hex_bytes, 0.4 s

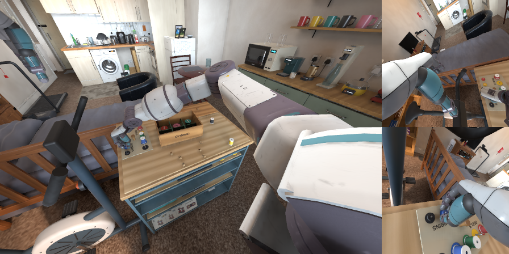R -398 584 519, 0 100 0, -96 0 27, 13, tips 21 39 154, 33 69 154, 10 75 155. L -490 128 430, 0 100 0, 73 0 -68, 119, tips 22 14 152, 30 -130 154, 6 -130 154. Camera 619, 0 64 77, 100 0 0

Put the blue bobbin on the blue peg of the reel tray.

7FE7FA7FE800800800D3E8017CA80280082C8008018307FE800800800800800800000800800800800800800800800800
